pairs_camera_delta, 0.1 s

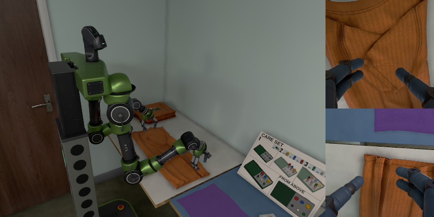R 226 326 1245, 15 85 51, -76 43 -48, 53, tips 0 -35 145, 12 35 147, -12 35 147. L -96 147 1608, 13 86 50, 98 -19 9, 53, tips 0 35 145, 12 -35 147, -12 -35 147. Base. Camera 919, 3 -91 -42

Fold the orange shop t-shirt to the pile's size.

R: position x=-3 y=+1 z=-1 rotation rx=+0.0 ry=-0.9 rz=-0.4 grip=-6 thumb thumb_x=+0 thumb_y=+5 thumb_z=+0 index index_x=+0 index_y=-5 index_z=+0 middle middle_x=+0 middle_y=-5 middle_z=+0 | L: position x=+5 y=+3 z=-5 rotation rx=+0.3 ry=+0.7 rz=+0.8 grip=-6 thumb thumb_x=+0 thumb_y=-5 thumb_z=+0 index index_x=+0 index_y=+5 index_z=+0 middle middle_x=+0 middle_y=+5 middle_z=+0 | base forward=+0 left=+0 turn_left=+0.0
